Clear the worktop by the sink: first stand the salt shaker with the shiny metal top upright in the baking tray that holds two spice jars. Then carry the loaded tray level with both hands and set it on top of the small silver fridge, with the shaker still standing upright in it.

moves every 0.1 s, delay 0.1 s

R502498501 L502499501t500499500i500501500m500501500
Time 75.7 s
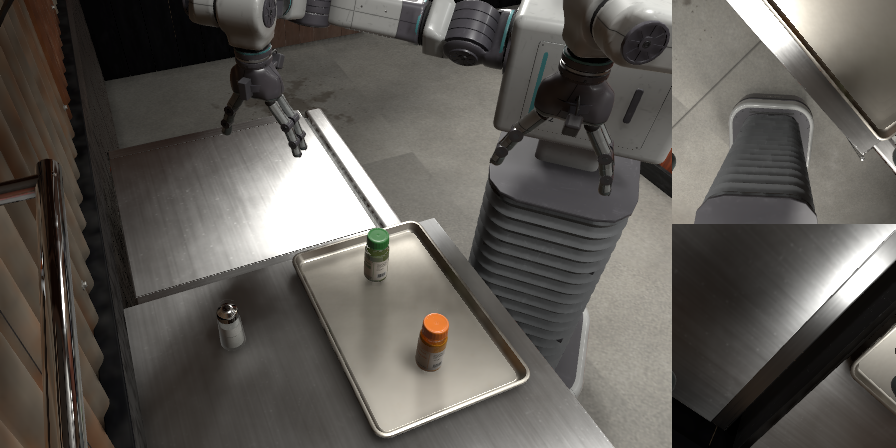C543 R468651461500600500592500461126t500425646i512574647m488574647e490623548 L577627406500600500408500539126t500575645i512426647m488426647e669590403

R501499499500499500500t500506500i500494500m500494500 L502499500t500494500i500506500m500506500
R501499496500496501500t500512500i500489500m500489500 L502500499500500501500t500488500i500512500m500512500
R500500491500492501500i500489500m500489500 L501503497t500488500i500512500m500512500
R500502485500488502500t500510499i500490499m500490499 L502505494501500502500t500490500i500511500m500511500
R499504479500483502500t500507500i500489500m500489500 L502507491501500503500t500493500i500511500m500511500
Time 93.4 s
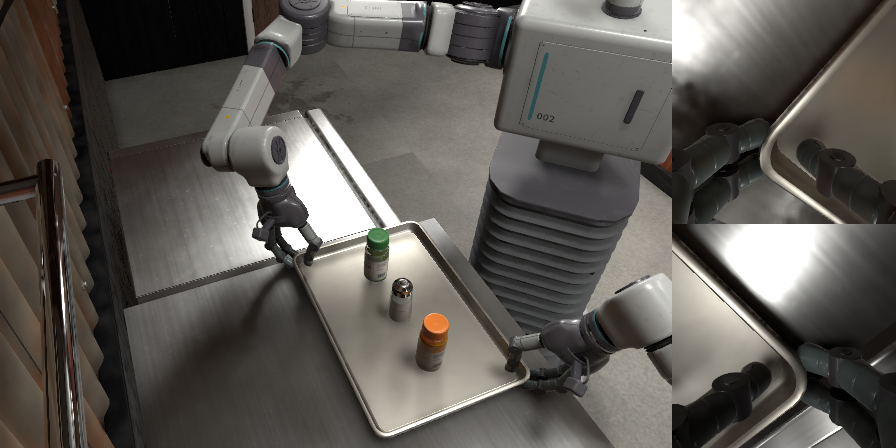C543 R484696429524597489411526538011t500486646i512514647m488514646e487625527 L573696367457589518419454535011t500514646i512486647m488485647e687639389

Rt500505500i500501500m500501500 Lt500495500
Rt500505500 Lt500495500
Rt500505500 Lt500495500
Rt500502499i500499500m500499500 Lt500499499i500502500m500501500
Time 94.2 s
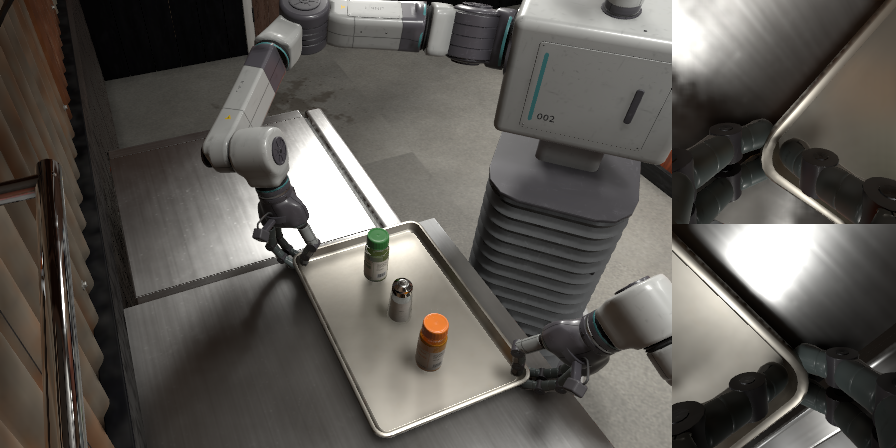C543 R485696428524597489411526538000t500495643i512512645m488512645e487626527 L573696367457589518419454535001t500505644i512488646m488487646e686639389

Rt500521487m500480490 Lt500476484m500521490
L503497499t500479487i500521490
Rt500520488m500480490 L503496499
R500494502 L503494499
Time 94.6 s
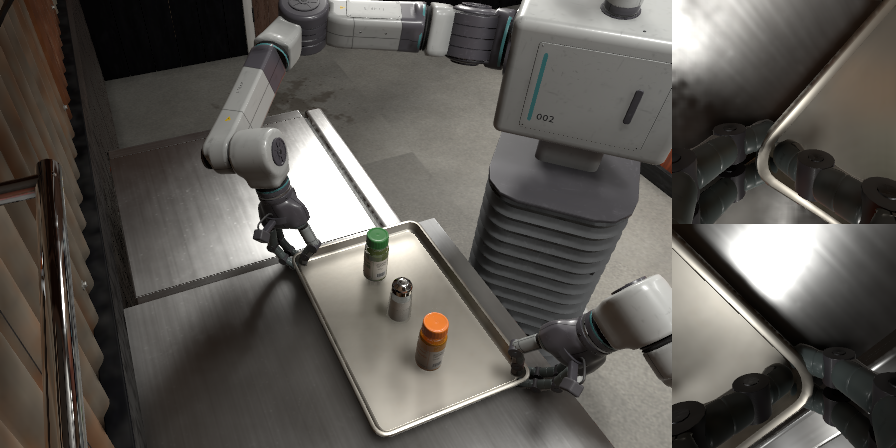C543 R485696428525596489411527537000t500497642i512511645m488511645e487626527 L572696368457588518419453535000t500503642i512489646m488489645e686639389

R499490502 L503490499
R499486501 L503485499
R500484501 L503483499
R500484502 L504484499
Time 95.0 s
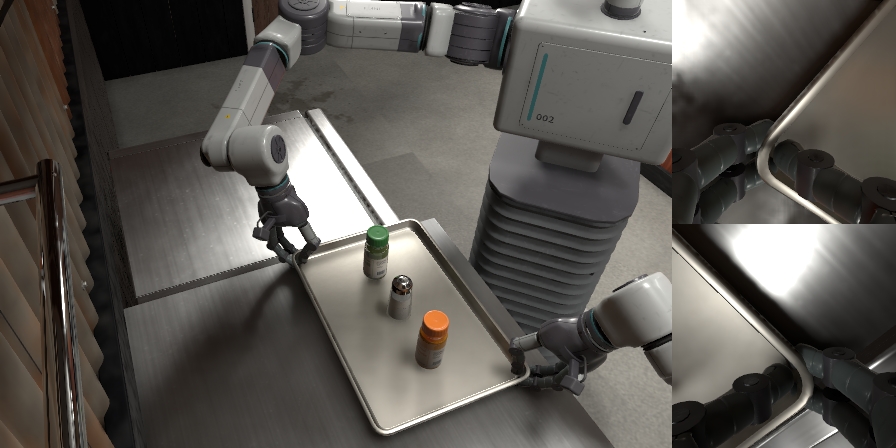C543 R485694428525596489411527537000t500497642i512511645m488511645e487625528 L572694368457588518419453535000t500503642i512489646m488489645e687638389

R500487502 L504487499
R499491501t500517490i500479489m500478489 L503490499
hold
Lt500479487i500516491
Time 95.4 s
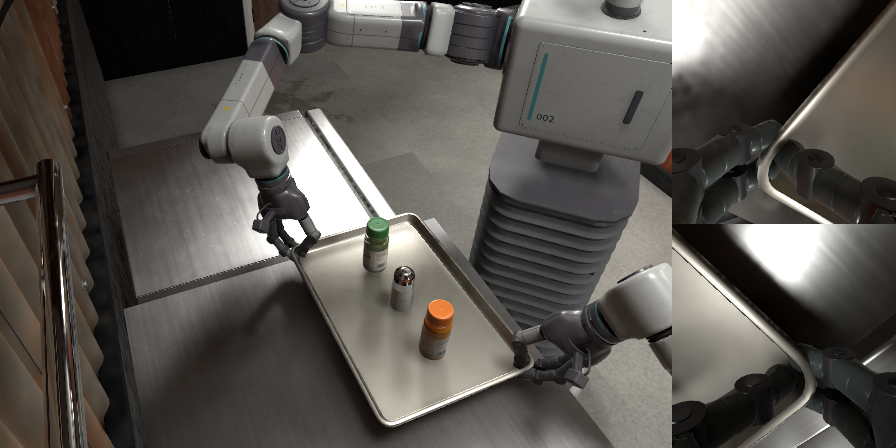C543 R485691428525596489411527537000t500498641i512511645m488512646e487625528 L572691368457589518419454535000t500503642i512493645m488490645e687637389

R500496502t500516491i500478488 L503495499500499500500
hold
hold
R498495504501500501500 L501494501500500500500
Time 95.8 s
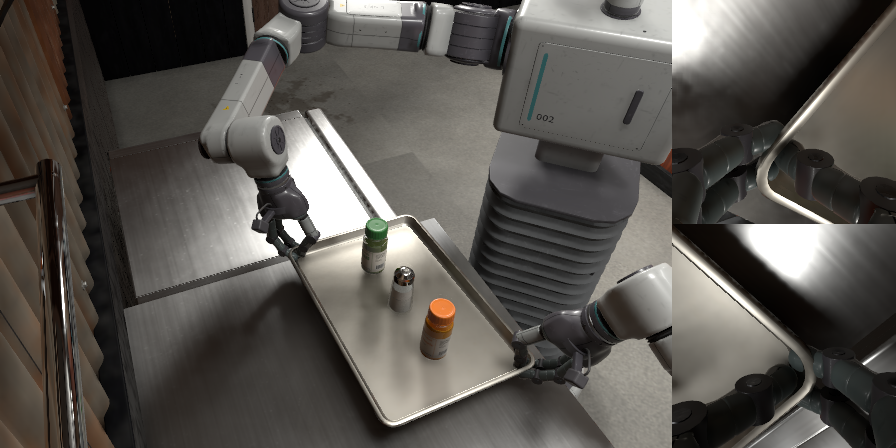C543 R485691428525596489411527538000t500499641i512511646m488510646e487625528 L572691368458589518419454535000t500503642i512493645m488490645e687637389

R496495507t500515492m500479488 L499494505501500500500
R493495513502500500500 L496494510501499499500
R490494520503500500500 L492494516502499499500
R485493528503500500500 L487493524502500499500
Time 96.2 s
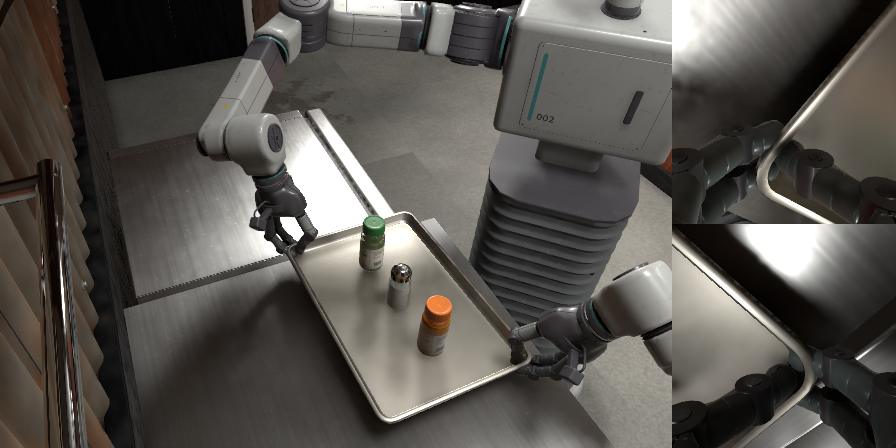C543 R483691432526596491412527538000t500499641i512511646m488510646e487626531 L570691371459589520418454535000t500503642i512493645m488490645e684636389

R482494534502500500500 L484493531502500499500
R478494541502501500500 L480493537501500500500
R477495544t500514493i500477487 L479494540501500502500
R475495547 L477495543501500503500t500480487m500520489
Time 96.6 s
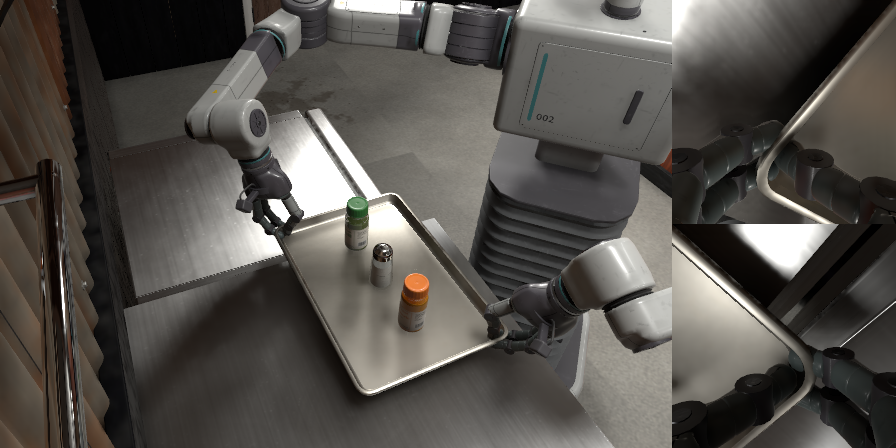C543 R475690446527596492412528540000t500499641i512511646m488510646e488629543 L562690385459588523418454534000t500503642i512493645m488490645e678636390

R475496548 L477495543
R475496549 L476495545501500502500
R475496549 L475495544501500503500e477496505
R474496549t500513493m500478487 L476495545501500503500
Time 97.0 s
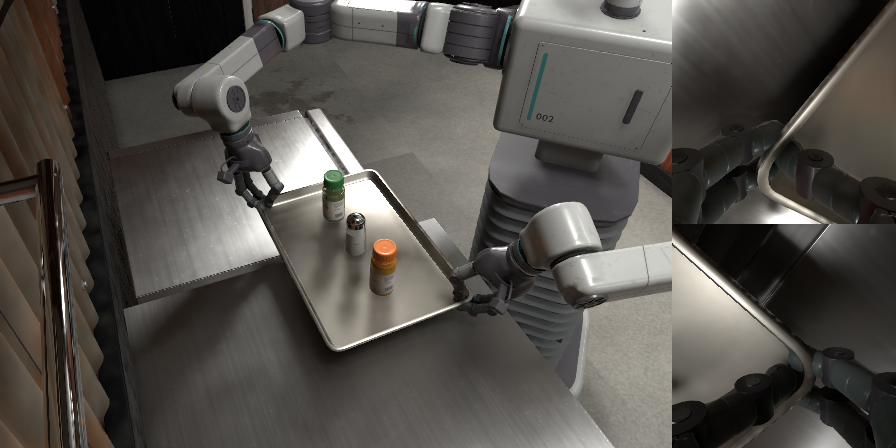C543 R465690465527596492413528540000t500499641i512511645m488510646e492634556 L551690404457587524420451534000t500503643i512493645m488490645e670636392

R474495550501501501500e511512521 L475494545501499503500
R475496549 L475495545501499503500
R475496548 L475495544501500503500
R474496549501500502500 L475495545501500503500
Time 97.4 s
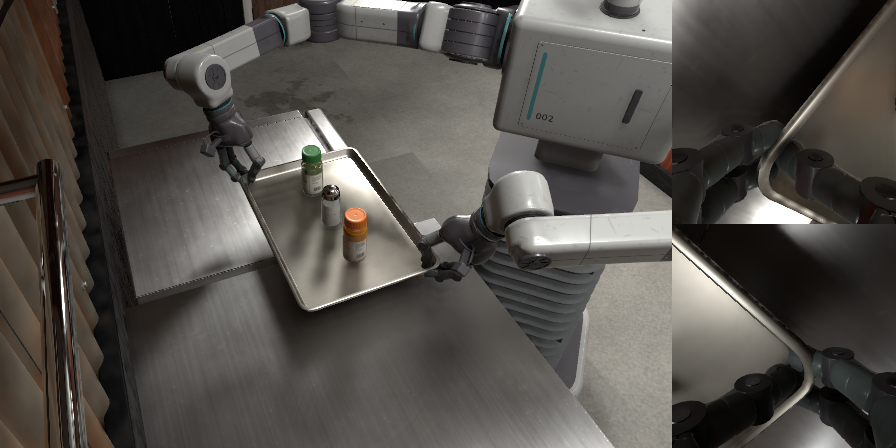C543 R454690486527596492413528541000t500498641i512511645m488510646e497639566 L540690423454585526422448533000t500503643i512493645m488490645e659635395

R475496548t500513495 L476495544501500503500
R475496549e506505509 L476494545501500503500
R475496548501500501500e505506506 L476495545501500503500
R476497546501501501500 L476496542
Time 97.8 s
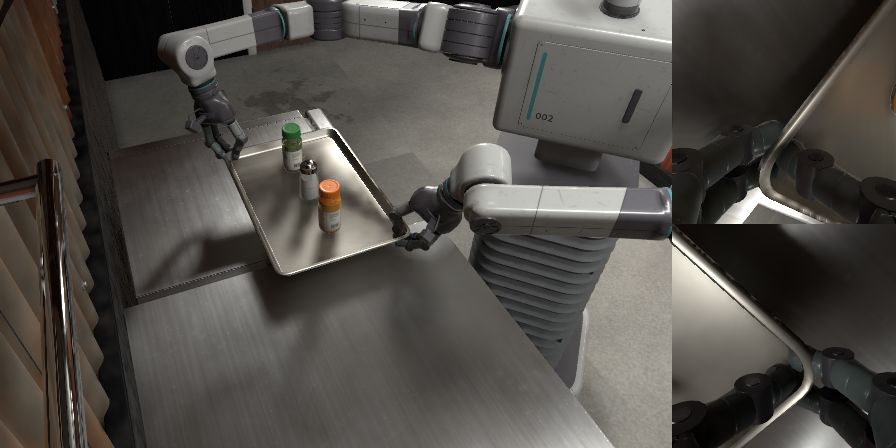C543 R443689506527596492413528541000t500498642i512511646m488510646e501642571 L529690442452583528424445534000t500503643i512493645m488490645e646635401

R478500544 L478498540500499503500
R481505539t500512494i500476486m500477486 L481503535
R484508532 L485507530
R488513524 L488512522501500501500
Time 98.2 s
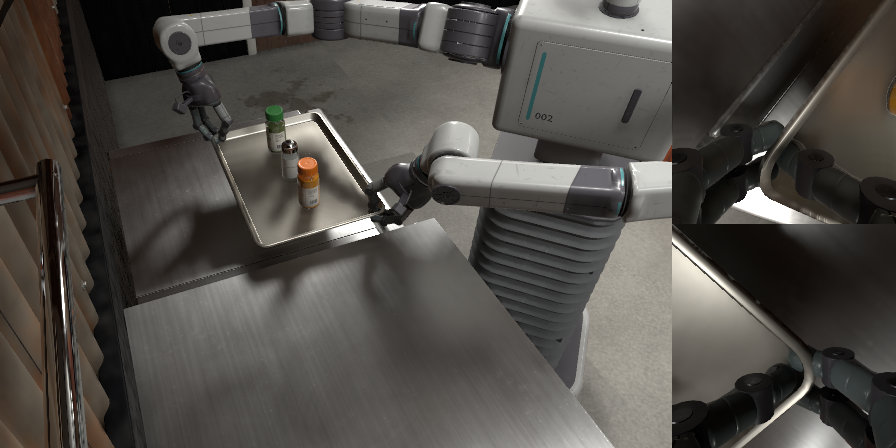C543 R434692522527596491414528542000t500498642i512511646m488510646e502642573 L519692458450582527425443534000t500503643i512493645m488490645e636635409

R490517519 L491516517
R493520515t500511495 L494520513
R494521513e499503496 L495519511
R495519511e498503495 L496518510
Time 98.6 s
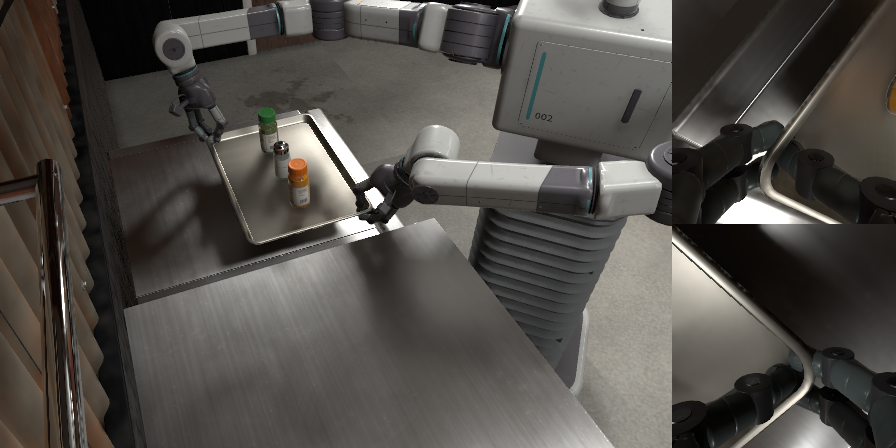C543 R430701530527596492414528542000t500498642i512511646m488510646e502642572 L515701466450582528425443534000t500503643i512493645m488490645e631641414

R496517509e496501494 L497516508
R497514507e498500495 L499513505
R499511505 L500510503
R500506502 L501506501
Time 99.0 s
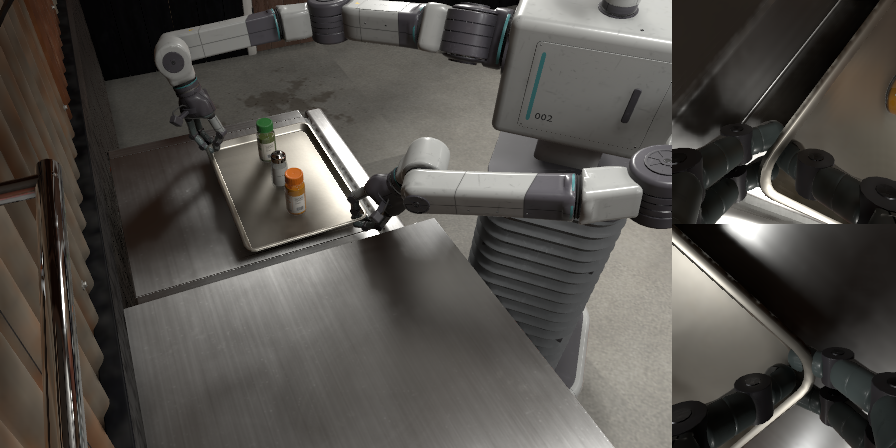C543 R428709533527596492414528542000t500498642i512511645m488510646e501643571 L513709469450582528425443534000t500503643i512493645m488490645e628645417

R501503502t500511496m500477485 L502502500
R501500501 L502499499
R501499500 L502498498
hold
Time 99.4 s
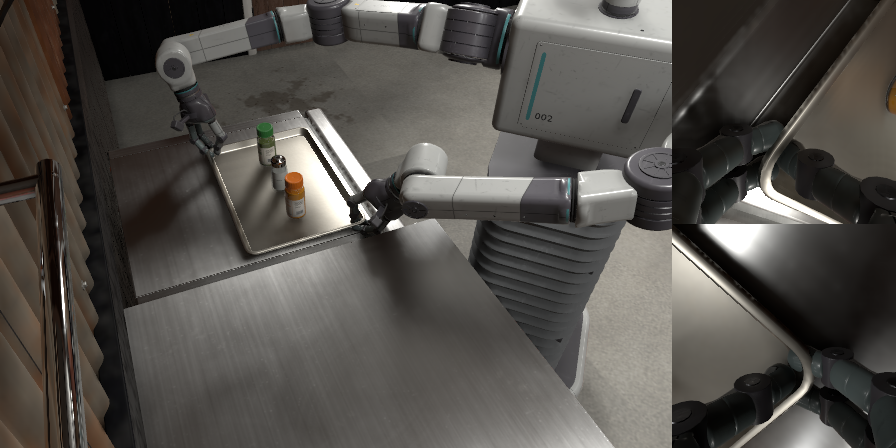C543 R428711534527596492414528542000t500498642i512510645m488510646e501643571 L513711470450582528425443534000t500503643i512493645m488490645e628646418

hold
Rt500508497i500481490m500481489 Lt500484491i500512494m500515493
R500497500t500503499i500493497m500493497 L502496498t500494497i500504498m500505498
R499497501t500499500i500501500m500501500 L503496498t500501500i500499500m500499500
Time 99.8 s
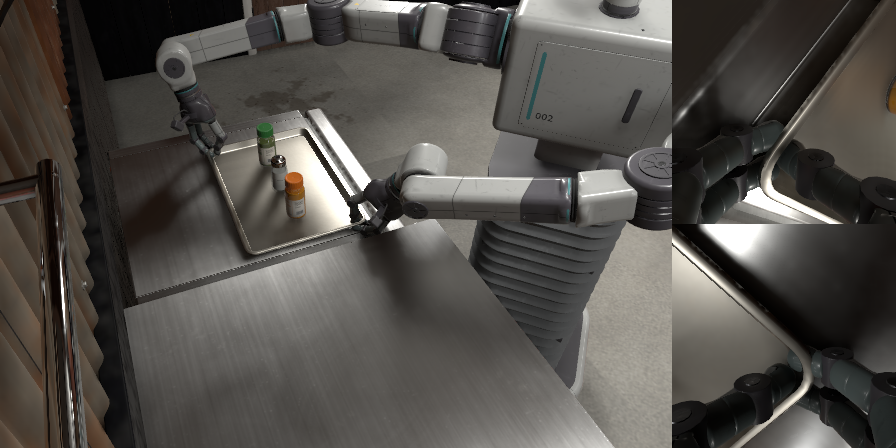C543 R428711534527596491414528542000t500498642i512510645m488510646e501643571 L513711470450582528425443534000t500503643i512493645m488490645e628646418

R499497501t500499500 L504495497t500501500i500498500m500499500
R498496502t500498500i500503500m500502499 L505494497t500501499i500498500m500498500
R498495502t500499499i500503500m500502499 L505493497t500501499i500498500m500497500
R498492501t500495499i500507500m500506499 L505488498t500507500i500495500m500494500
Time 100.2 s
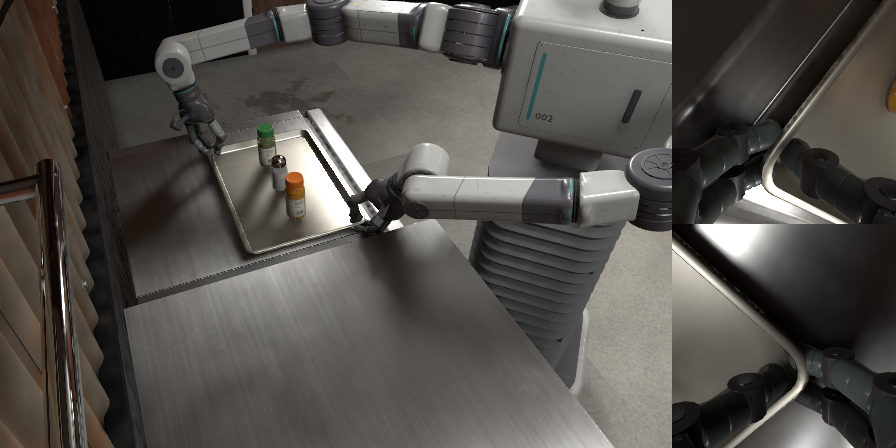C543 R427711534526596492413527542003t500492644i512512646m488513646e500642570 L514711469450582528425442533002t500507644i512489646m488487646e629645417

R499488501t500492500i500507500m500507500 L505480498t500511501i500493500m500492500
R498481502t500489502i500505501m500506501 L508469499t500512501i500493499m500492500
R497474502t500492502i500501501m500502501 L513463497t500507501i500495500m500496501
R498466502t500496502 L523460492t500508501i500493501m500494501
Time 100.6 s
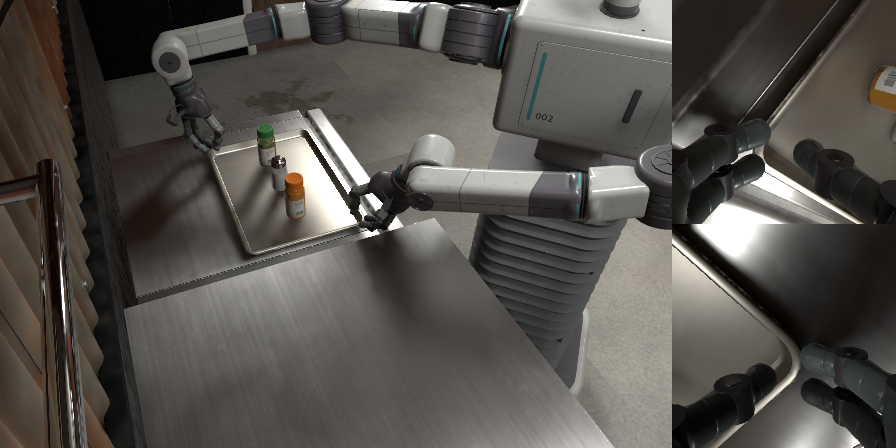C543 R425706535526596492413527542018t500483644i512519646m488519646e500641569 L516702468449581528425442533020t500518645i512482646m488479646e632639413

R500461502t500495501i500503500m500503500 L533462489t500511501i500489501m500490501
R503458501t500490501i500510500m500509500e499497497 L542465486t500514500i500487500m500486500
R506457500t500486500i500515500m500514500 L546466485t500511500i500490500m500490500
R507458500t500488500i500512500 L547468485m500496500
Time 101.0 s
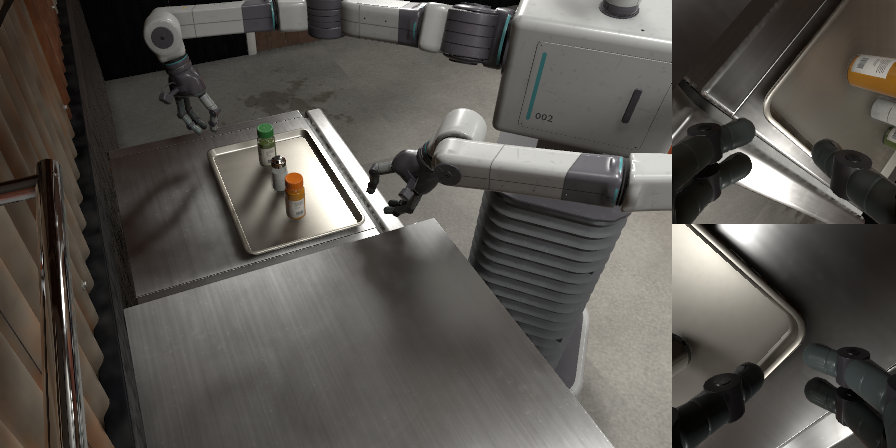C543 R425690536526596492413526542031t500475646i512523647m488523646e500640570 L530687463449581528426442533043t500530645i512471646m488468647e645629402

R508463501 L544471487e536481482
R506473500e499491499 L533477490500500499500e527486488
R504482500e499491499 L522484493e518492493
R503491500 L511493497
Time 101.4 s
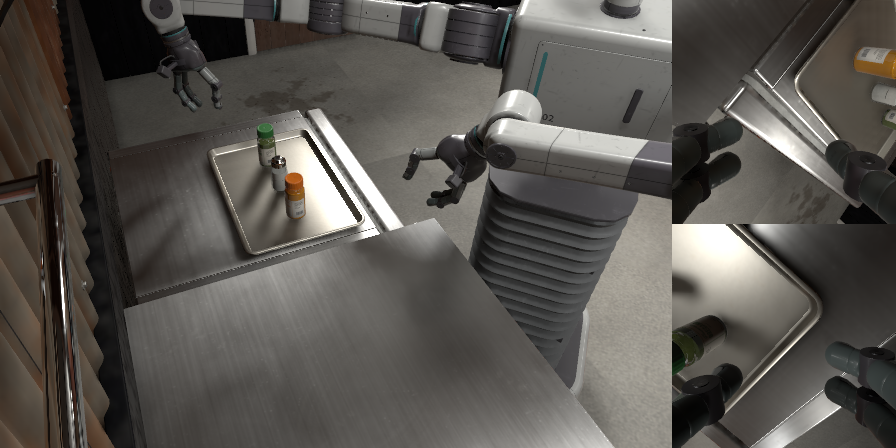C543 R427677536525596492413526542049t500466645i512533647m488533646e500637571 L546676458449581528425442533050t500534645i512468646m488467647e658623396

L504497500
hold
R501498501
L502498500
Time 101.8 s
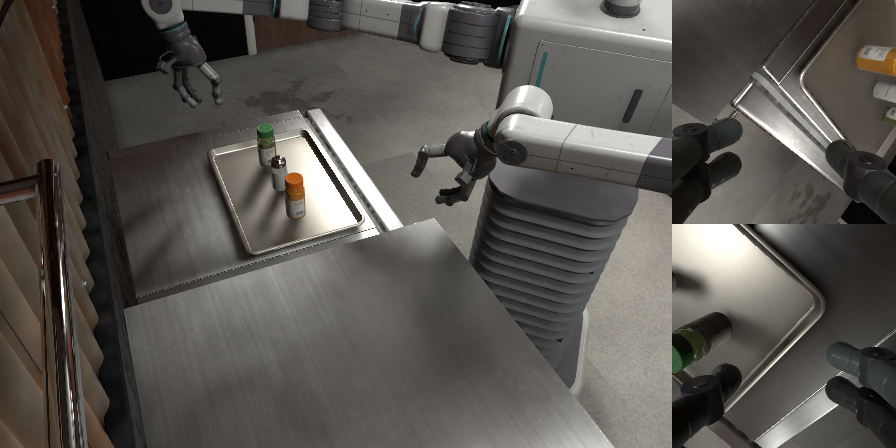C543 R427676535526596493413527542050t500466645i512533647m488533646e500636570 L547675457450582528425443533050t500534645i512467646m488467647e659622396

hold
hold
hold
hold
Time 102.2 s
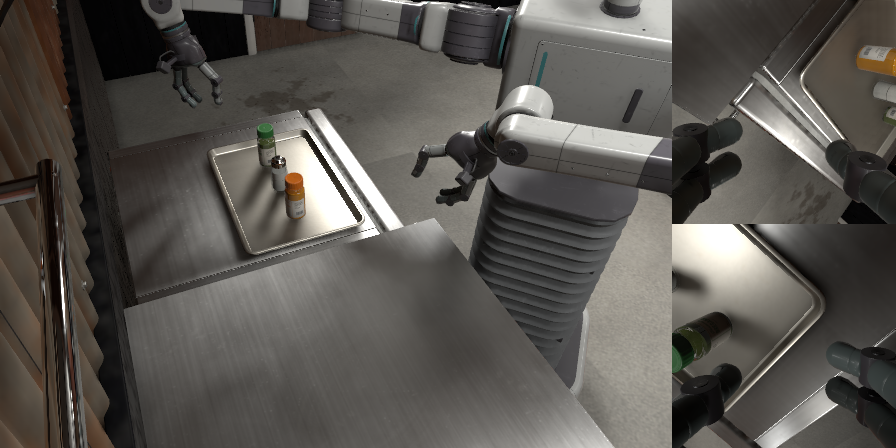C543 R427676536526596493413527542050t500466645i512533647m488533646e500636570 L547675457450582528425443533050t500534645i512467646m488467647e659622396

hold
hold
hold
hold
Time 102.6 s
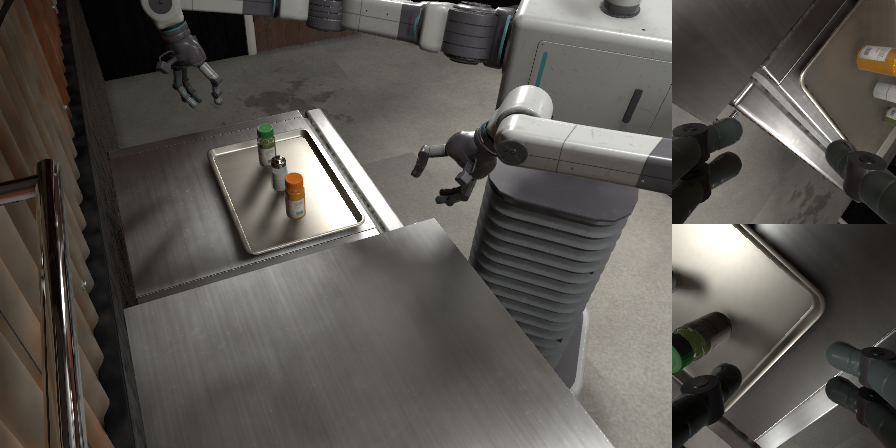C543 R427676536526596493413527542050t500466645i512533647m488533646e500636570 L547675457450582528425443533050t500534645i512467646m488467647e659622396

hold
hold
hold
hold
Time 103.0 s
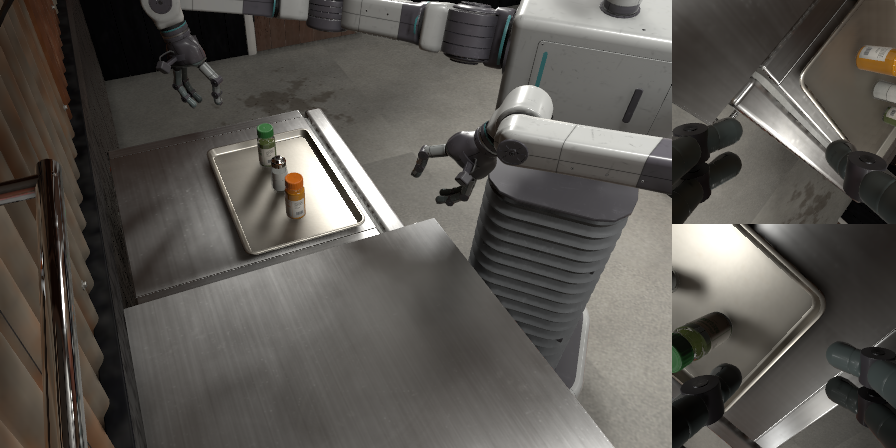C543 R427676536526596493413527542050t500466645i512533647m488533646e500636570 L547675457450582528425443533050t500534645i512467646m488467647e659622396

done
